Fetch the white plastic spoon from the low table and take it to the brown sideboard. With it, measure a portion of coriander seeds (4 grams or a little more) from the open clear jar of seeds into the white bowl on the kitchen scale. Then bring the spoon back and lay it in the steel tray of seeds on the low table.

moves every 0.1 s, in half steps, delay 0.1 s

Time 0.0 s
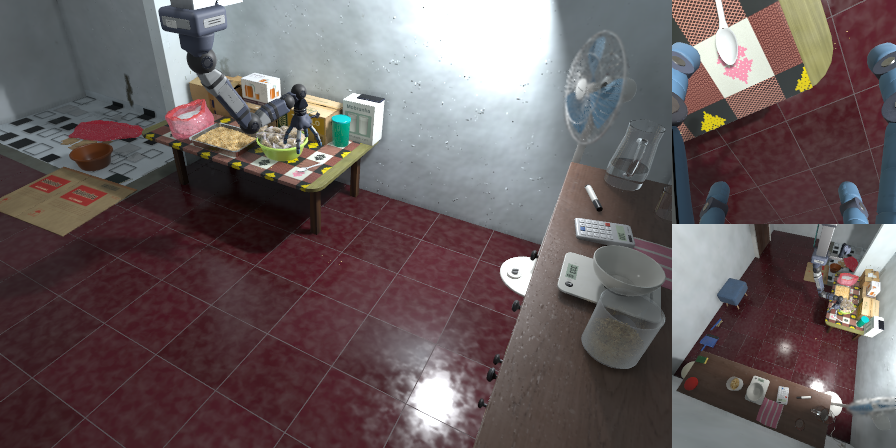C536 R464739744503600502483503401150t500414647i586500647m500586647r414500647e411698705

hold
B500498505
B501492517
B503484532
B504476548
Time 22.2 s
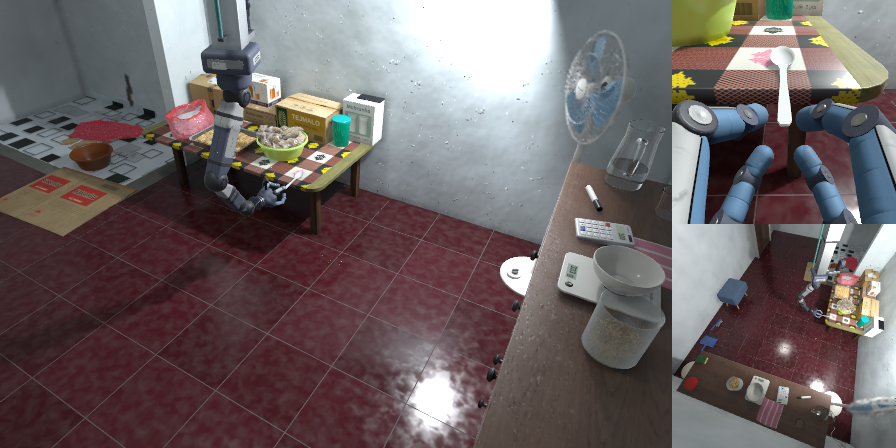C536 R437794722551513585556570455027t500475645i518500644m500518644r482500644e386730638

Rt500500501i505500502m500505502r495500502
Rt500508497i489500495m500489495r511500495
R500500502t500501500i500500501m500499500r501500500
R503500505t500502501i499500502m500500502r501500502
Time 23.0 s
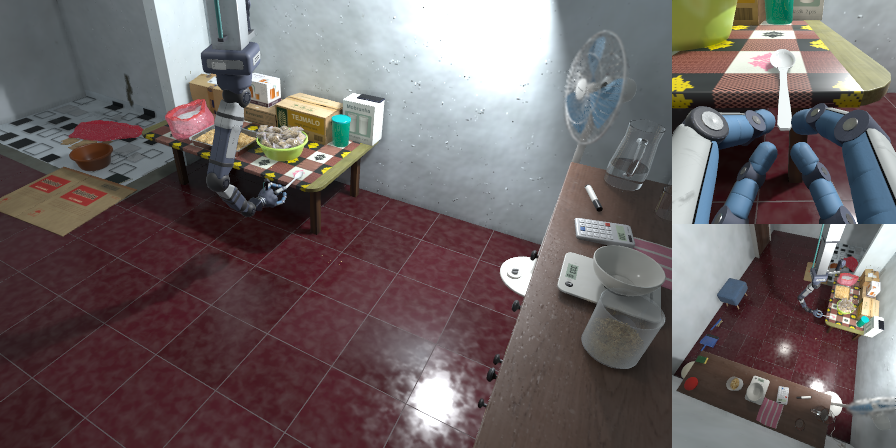C536 R439794725552512585556570456024t500479647i519500647m500519647r481500646e387732641

R517502529i501500500
R513502522i503500501m500503501r497500501
R509502514
hold
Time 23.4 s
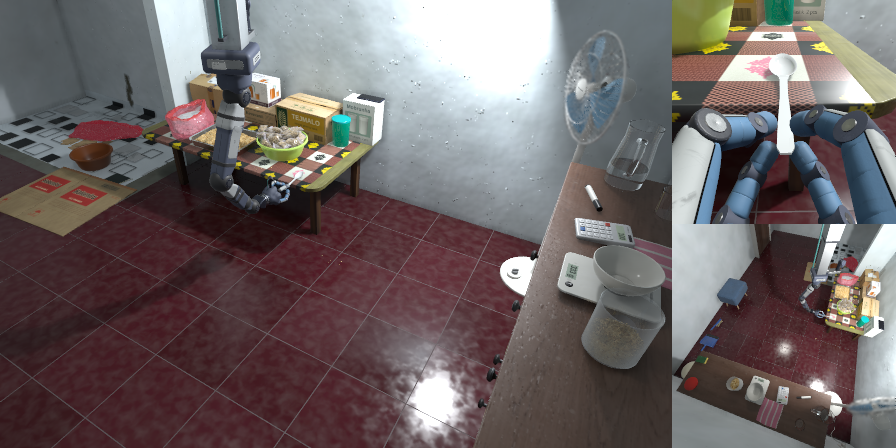C536 R442795731552512585556570456021t500481647i518500646m500518646r482500646e389734644

R500500502
hold
R500500500
Rt500502500i499500500m500499500r501500500
Rt500505500i496500500m500495500r504500500
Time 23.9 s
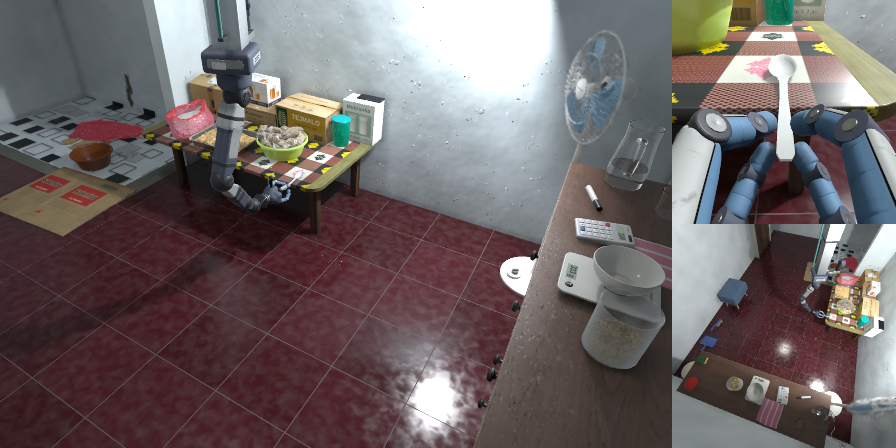C536 R442795731552512585556570456020t500482647i518500646m500518646r481500646e389734644

Rt500505500
Rt500505500i496500500m500495500r505500500
Rt500505500i495500500m500495500r505500500
Rt500505500m500495500r505500500
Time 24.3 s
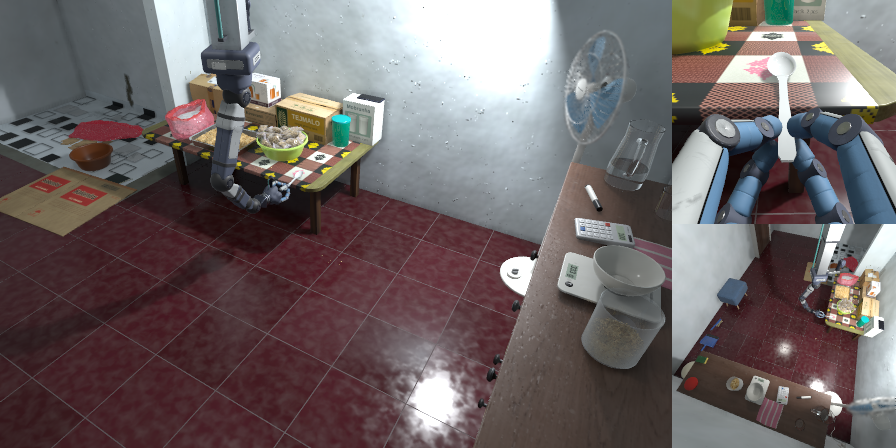C536 R442795731552512585556570456008t500488647i514500647m500513647r486500647e389734644

Rt500506500i495500500m500495500r505500500
Rt500500499i500501500m500499500r505500500
Rt500507496i491500495m500489494r509500495
Rt500519487i473500481m501471480r526500481
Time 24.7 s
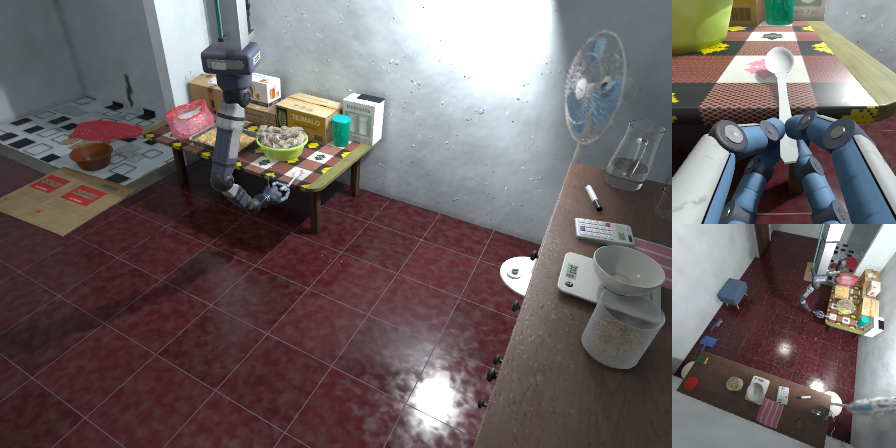C536 R442795731552512585556570456004t500491647i512500647m500511647r490500647e389734644

Rt500529479i461500468m501460466r537500468
Rt500523484i467500475m501467474r529501477
Rt500524483i463499470m502464470r531503475
Rt500526480i461498465m503461464r534503470
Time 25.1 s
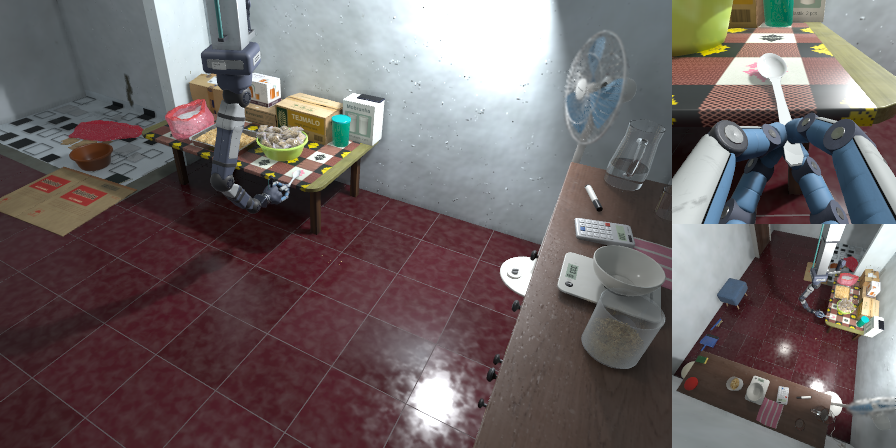C536 R443794732552512585556570456000t500494645i510501646m498509646r493499644e389734644

Rt500528477i458498461m504458460r538501464
Rt500529476
hold
hold
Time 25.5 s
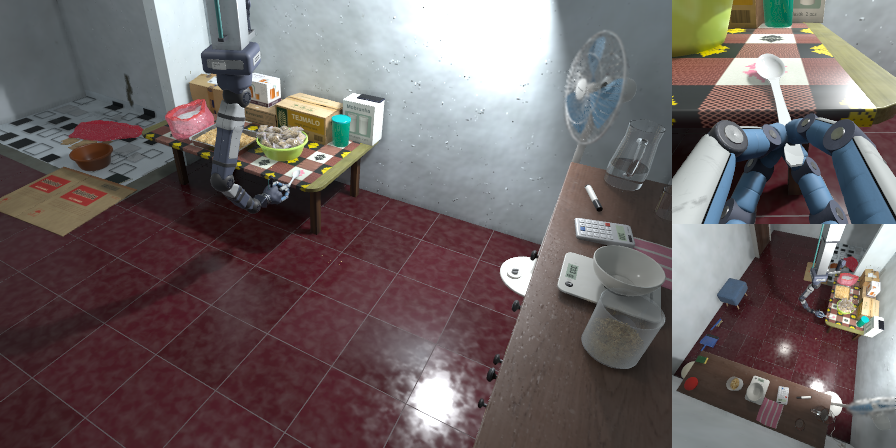C536 R443794732552511585556570456000t500494645i510501646m497509646r494498644e389734644

R498496500498500502500m505459461
R498488500
R498474502497500503500
R501460504495498503500i460497462
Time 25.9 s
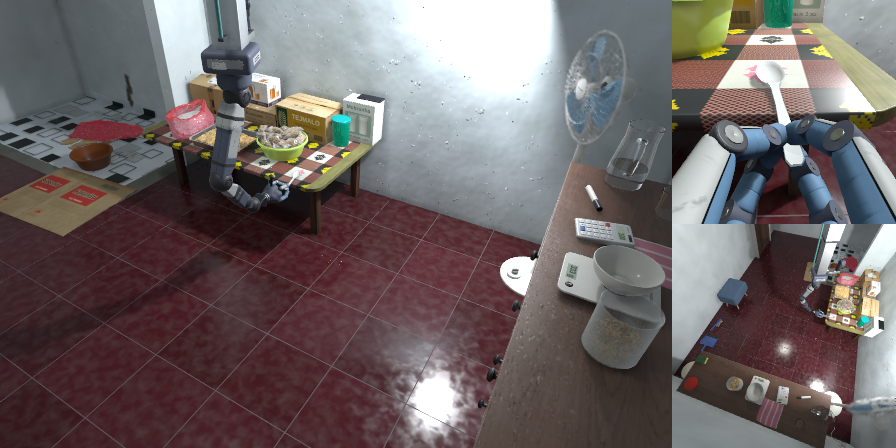C536 R443792732552513584555570455000t500495645i507501645m496508646r493499644e387732642

R503448505495498503500t500528477i462499464m507459461
R508438510493500504500m504459461r539501464
R513430522491500504500t500496502i504498502m503500501r496501502
R515424532491500506500m503497501
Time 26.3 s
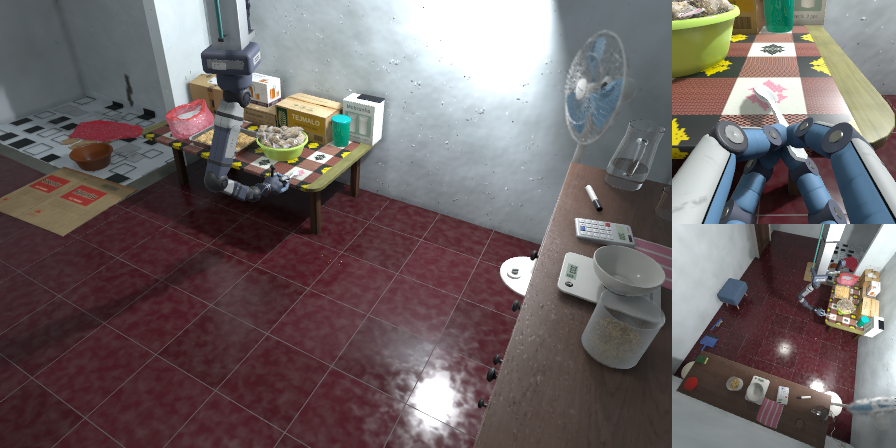C536 R444779734551519584554569451000t500494645i507502645m497508646r491498645e385728635

R523418538489500506500t500507496i488498494m503486492r512502494
R528414543487500507500t500521486i469499478m502469476r531502478
R529410549486500509500t500530475i457500460m502459458r542501461
R531410550486500509500i459500461m502460460
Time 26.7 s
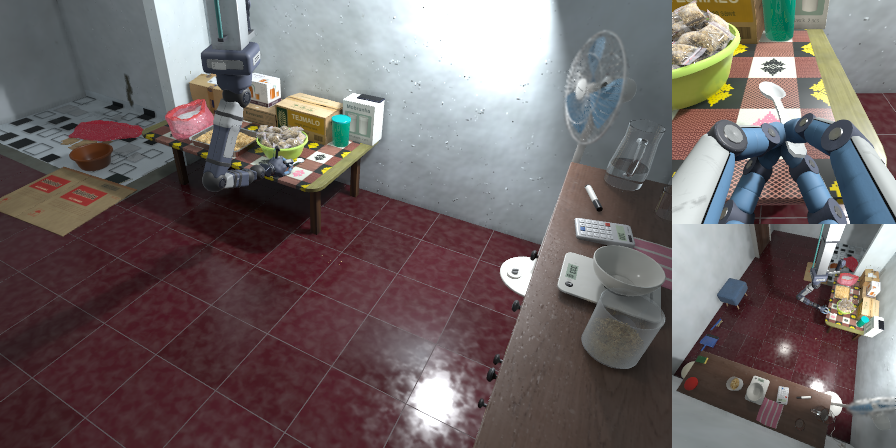C536 R450761743550530582550567445000t500494645i509500645m498506645r491498645e384729636

R532414552486500509500t500528477m502461461r540502463
R532418554484500510500
R536420560482500510500i461500464
R538424563480500512500i461501464
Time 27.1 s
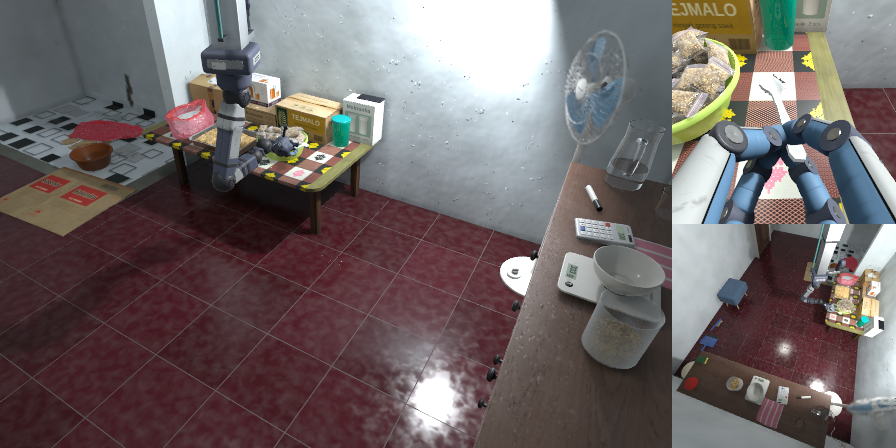C536 R457744755547542577545564438000t500495644i507499645m497506645r491498645e394737652

R542430569478500513500m503460460
R542436569476500513500
R538444563478500513500i462503465
R532452552482500512500
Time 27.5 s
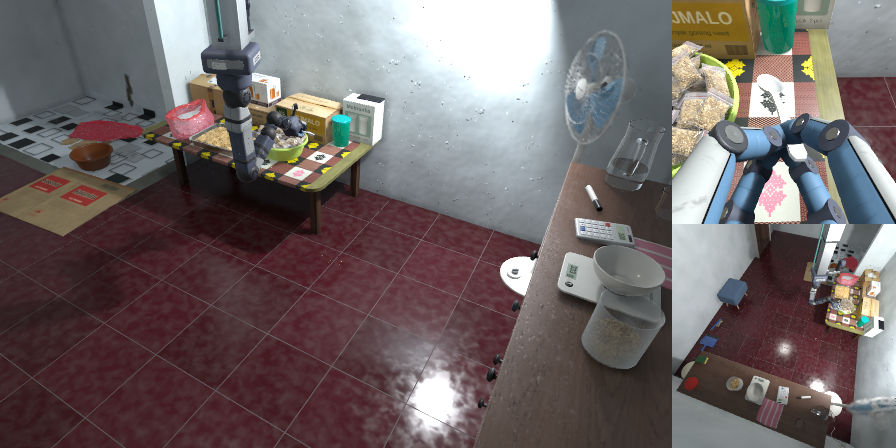C536 R465730769543557570540558429000t500496644i507498644m497506645r491499645e413740683

R522466536486500509500i462504465
R515478523491500506500
R508490510
R503498503498500500500
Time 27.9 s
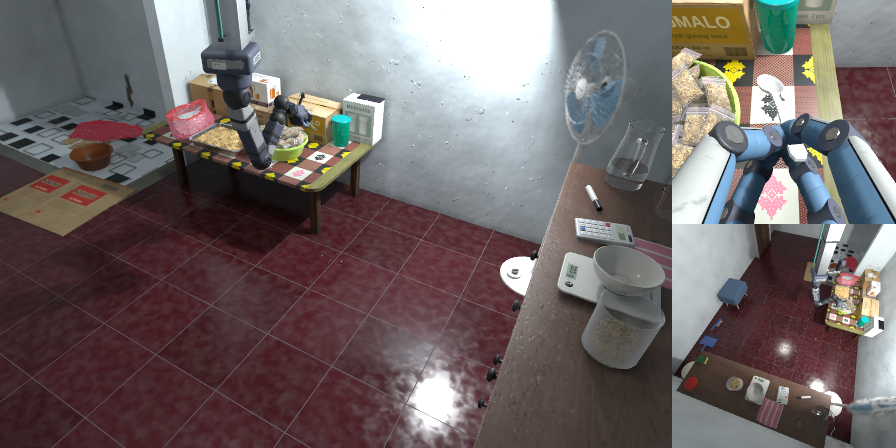C536 R469725774540564566537555425000t500496644i507498644m497506645r491499645e422737697

hold
Ri462505466m502460459
hold
R500496498
R498488498i463505466e500488500
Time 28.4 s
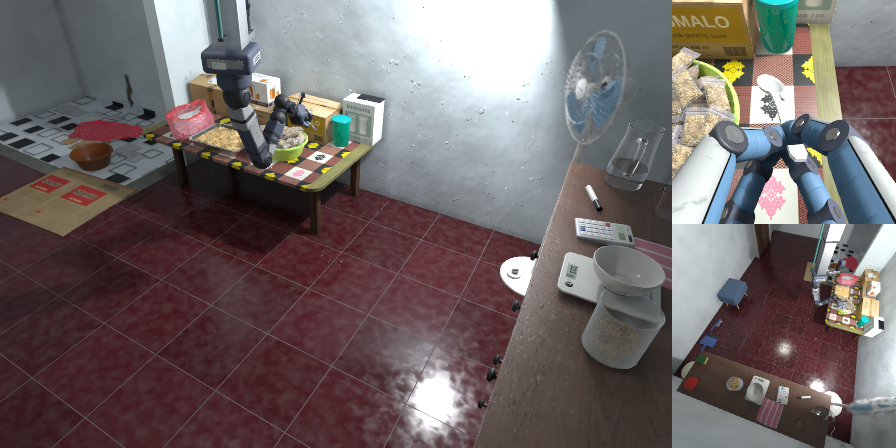C536 R469725774540564565537554424000t500496643i506498644m497506646r491499645e422737697

R500478500e500476498
R500470502t500526479e500468498
R500464500i463506466m502459458e500462500
R500456500i463506467e503458503
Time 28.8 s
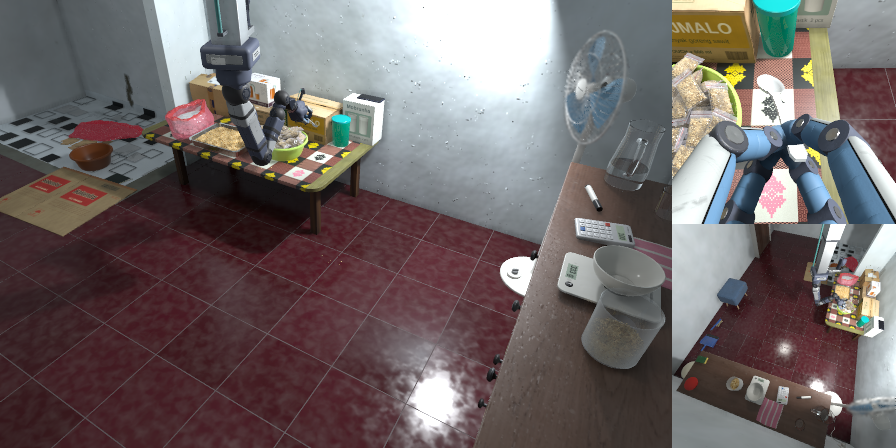C536 R469719774540564565537554424000t500496643i506498644m497506646r491499645e422730698

R500448500e506454507
R500450500e503456505
R500454500e503456503
R500458500e500458502
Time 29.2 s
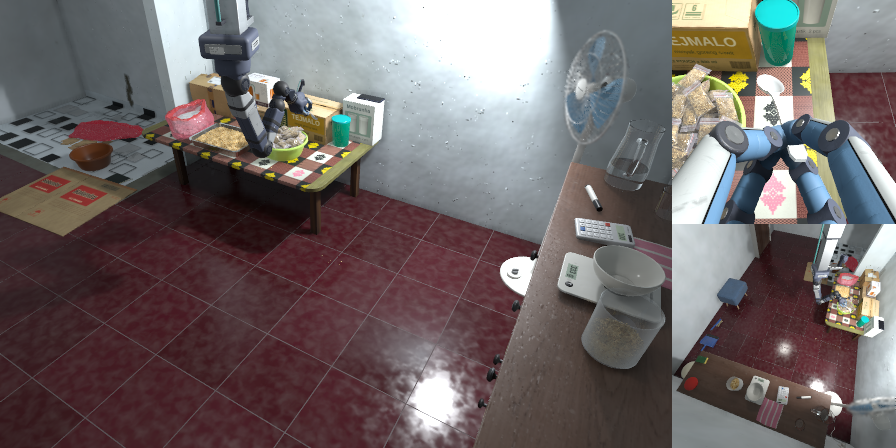C536 R469708774540564565537554424000t500496643i506499644m497506646r491499645e423721699

R500458500i463506467e500458502
R500460500m502459457e500460498
R500460500i464507467e500458500
R500460500e500458498
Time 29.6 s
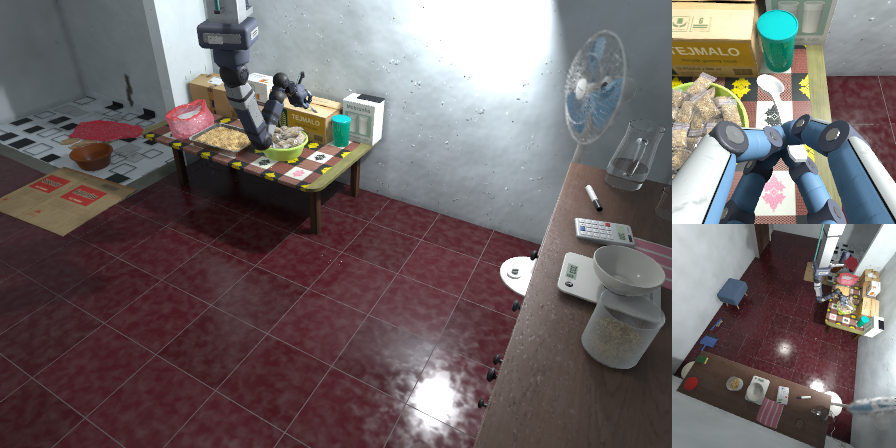C536 R469699774540564565537554424000t500496643i506499644m497506646r491499645e423712699

R500458500i464507468e500458500
R500460500e500458500
R500460500e500460498
R500458500e500458500
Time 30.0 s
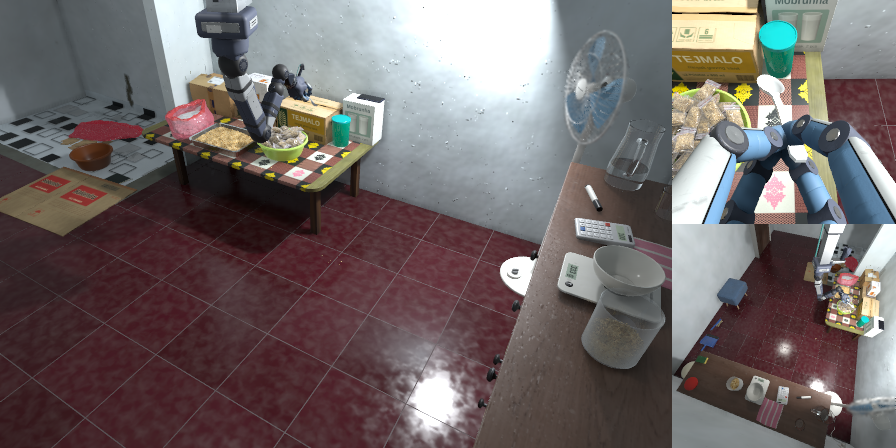C536 R469690774540564565537554424000t500496643i506499644m497506646r491499645e423703699

R500458500m502458456e500458500
R500460500e500458498
R500460500e500458498
R500456500i464507469e500458502
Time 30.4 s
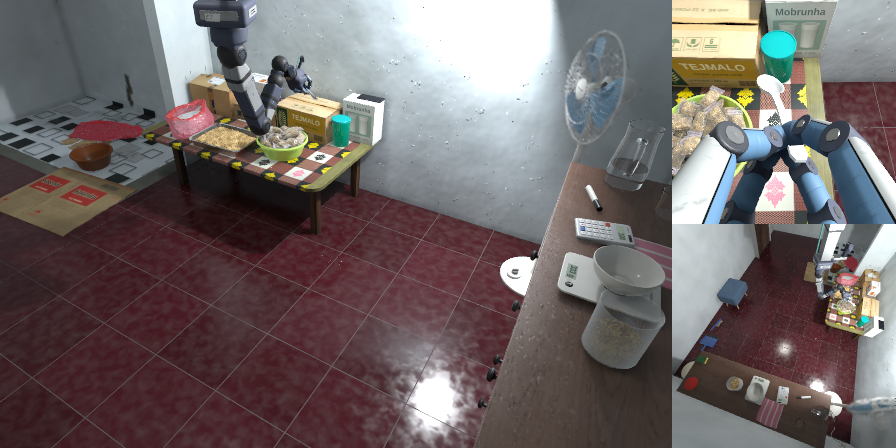C536 R469681774540564565537554424000t500496643i506499644m497506646r491499645e423694699

R500458500e500458500
R500460500e500458498
R500460500e500458498
R500456500m502458455e500456502
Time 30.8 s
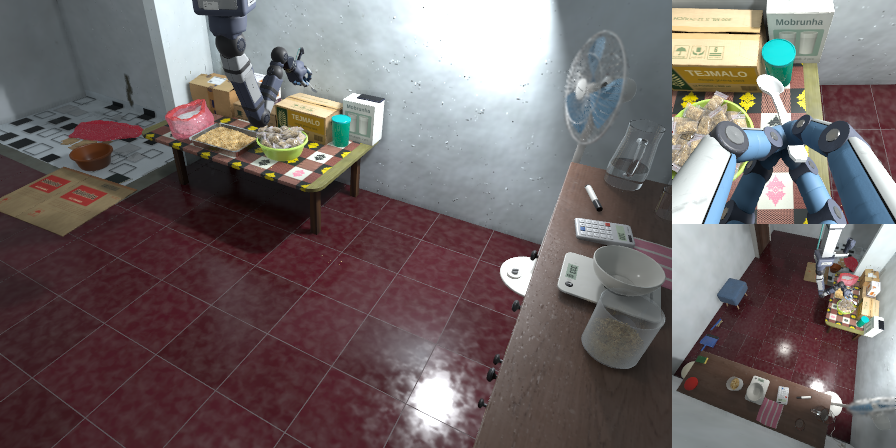C536 R469673774540564565537554424000t500496643i506499645m497506646r491499645e422685699

R500458500e500458500
R500460500i465508469e500458500
R500458500e500458500
R500458500e500458500
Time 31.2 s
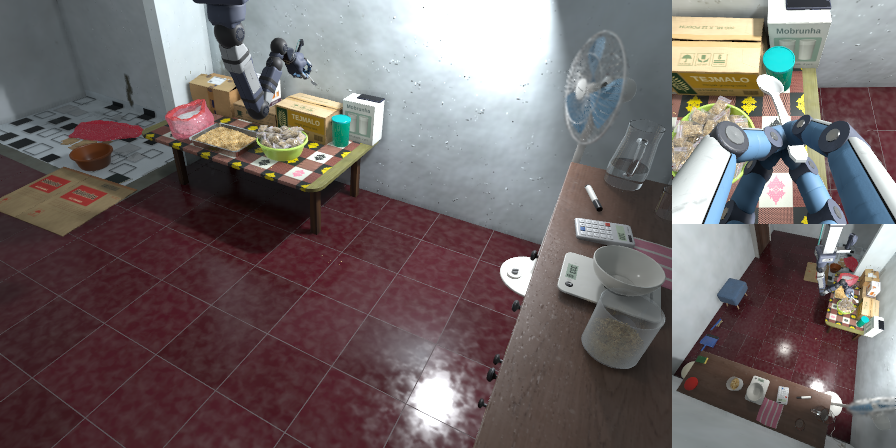C536 R469664774540564565537554424000t500496643i507499645m497506646r491499645e423676699

R500458500e500458500
R500462500i465508470e500460498
R500468500e496462493
R500478500m502458454e494468491
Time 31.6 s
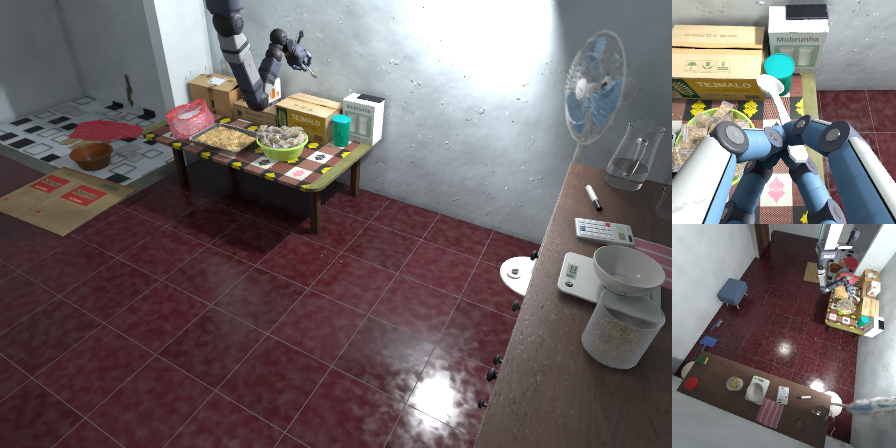C536 R469656774540564565537554424000t500496643i507499645m497506646r491499645e422668698

R500486500e497480495
hold
hold
Rm502457454
B500499498
